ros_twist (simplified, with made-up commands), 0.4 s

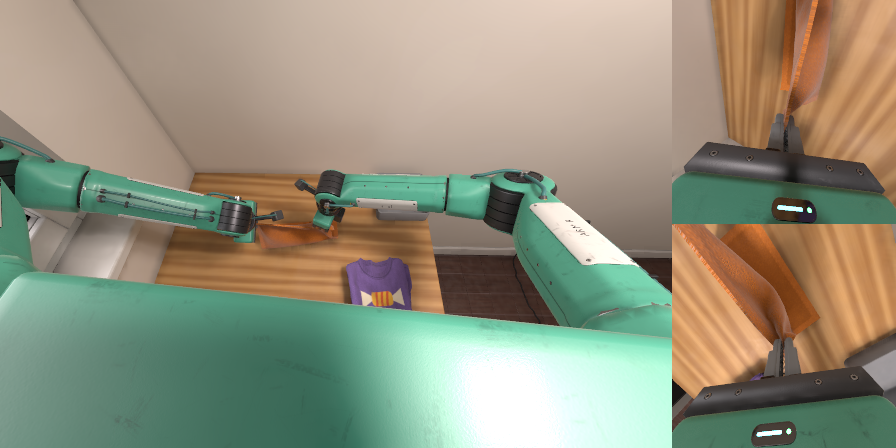R 524 82 151, 11 12 -99, 96 -27 8, 4. L 492 299 160, 42 14 -89, -90 -6 -44, 3. Base. Head 6 60. Camera 123 9 855, 49 5 -87, 10 -99 0

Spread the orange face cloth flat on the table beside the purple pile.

right_twist: {linear: {x: -0.050, y: 0.001, z: -0.052}, angular: {x: 0.00, y: 0.02, z: -0.18}}
right_gripper: {position: 0.000}
left_twist: {linear: {x: -0.054, y: -0.001, z: -0.053}, angular: {x: 0.01, y: -0.06, z: 0.01}}
left_gripper: {position: 0.003}
cmd_vel: {linear: {x: 0.000, y: 0.000}, angular: {z: 0.000}}
head: {pan: 0.00, tilt: 0.00}
